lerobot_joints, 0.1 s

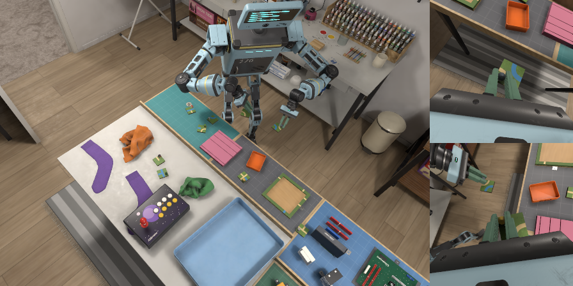R joints 85 47 -56 120 -104 69 6, 490 -109 227, 33 57 -75, 86 -50 0, 15. L joints 86 44 -78 112 -130 54 31, 545 108 104, 50 -43 -75, -65 -76 0, 15. Torso joints 442. Base. Camera 1631 -591 1624, -55 14 -83, 16 99 5
{"right_j1.pos": 85.3, "right_j2.pos": 47.2, "right_j3.pos": -55.9, "right_j4.pos": 120.4, "right_j5.pos": -103.8, "right_j6.pos": 69.4, "right_j7.pos": 6.2, "right_grip.pos": 13, "left_j1.pos": 85.9, "left_j2.pos": 44.4, "left_j3.pos": -77.6, "left_j4.pos": 111.6, "left_j5.pos": -129.5, "left_j6.pos": 54.0, "left_j7.pos": 31.0, "left_grip.pos": 13, "t1.pos": 442.0, "forward.pos": 0.0, "left.pos": 0.0, "turn_left.pos": 0.0}

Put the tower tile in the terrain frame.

{"right_j1.pos": 85.3, "right_j2.pos": 47.2, "right_j3.pos": -55.9, "right_j4.pos": 120.2, "right_j5.pos": -103.7, "right_j6.pos": 69.3, "right_j7.pos": 6.0, "right_grip.pos": 0, "left_j1.pos": 85.9, "left_j2.pos": 44.4, "left_j3.pos": -77.6, "left_j4.pos": 111.5, "left_j5.pos": -129.5, "left_j6.pos": 53.9, "left_j7.pos": 30.9, "left_grip.pos": 0, "t1.pos": 442.0, "forward.pos": 45.3, "left.pos": 30.0, "turn_left.pos": -3.4}
